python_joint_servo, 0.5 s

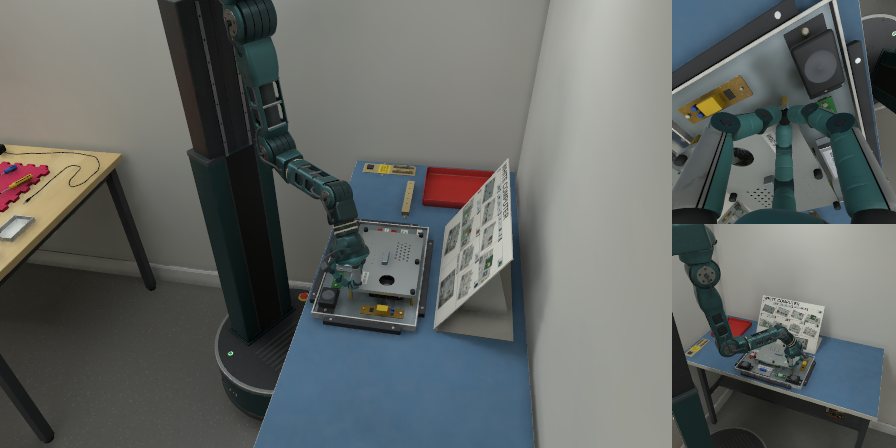R joints 9 1 92 -13 -56 -159, 447 -77 70, 0 0 -100, -90 43 0, 8, tips 0 -12 152, 11 6 152, -11 6 151. Torso joints 825. Base. Camera 1135 -799 1043, -56 55 -62, 73 68 -5
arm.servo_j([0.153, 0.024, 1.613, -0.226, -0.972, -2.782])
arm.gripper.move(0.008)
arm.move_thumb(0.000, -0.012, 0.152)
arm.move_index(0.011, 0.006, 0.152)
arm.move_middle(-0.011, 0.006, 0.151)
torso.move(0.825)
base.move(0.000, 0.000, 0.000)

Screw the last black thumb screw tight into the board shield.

arm.servo_j([0.057, 0.084, 1.542, -0.561, -1.204, -2.165])
arm.gripper.move(0.000)
arm.move_thumb(0.000, -0.004, 0.148)
arm.move_index(0.000, 0.000, 0.146)
arm.move_middle(-0.001, 0.001, 0.146)
